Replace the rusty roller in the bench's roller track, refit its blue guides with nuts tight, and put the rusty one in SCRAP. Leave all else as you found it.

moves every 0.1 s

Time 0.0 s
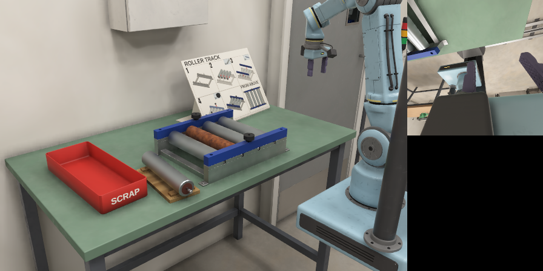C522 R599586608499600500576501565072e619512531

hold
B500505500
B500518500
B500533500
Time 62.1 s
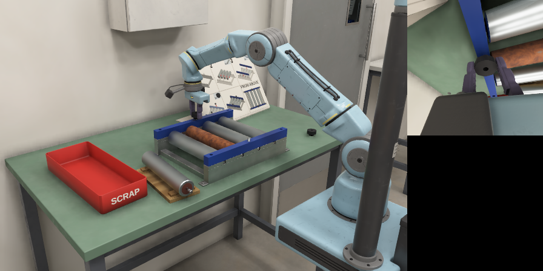C522 R491622600500600501567501426034e549548545

R495500493499444499500
R496500492499443499500
R498500492499443498500e509500509
R500501491500443498500
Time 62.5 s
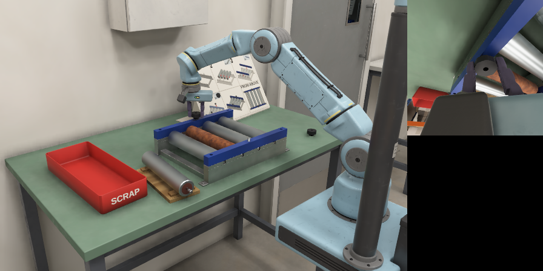C522 R490622597499600500599501490034e552548548

R501501492500444498500
R503501492500443498500
R505501493500443498500
R506501495500444498500
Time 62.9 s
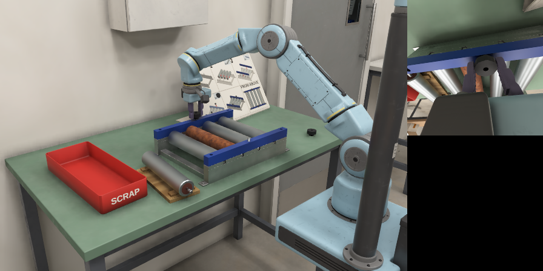C522 R491622594499600500565501576034e557546551

R507501496500444498500
R507501498500444498500
R507501499500446499500
R507501501500446499500e513501512
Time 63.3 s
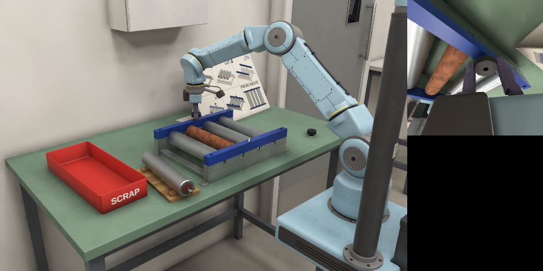C522 R495622593500600500488500599034e562545554

R506501503500447499500
R506501504500446499500
R504501505500448499500
R503501506499449499500
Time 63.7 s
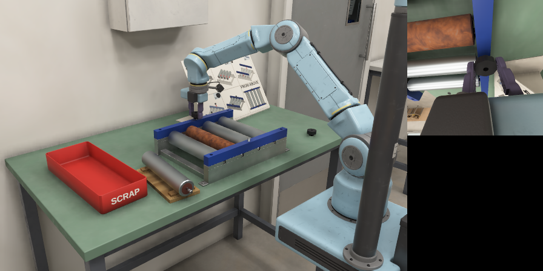C522 R497621594500600500428499569034e568545559

R502501507499449498500
R500501507499454498500
R499501504500474499500
R499501501500491499500
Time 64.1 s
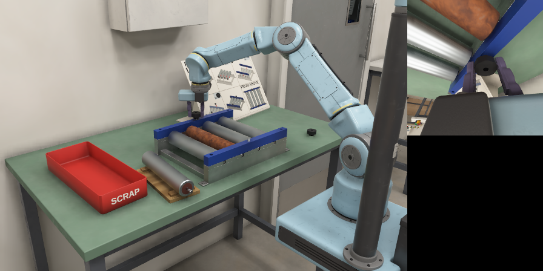C522 R499621597499600500400499506034e570548562

hold
R498501500
hold
R499501500500502499510
R500501499500506499500
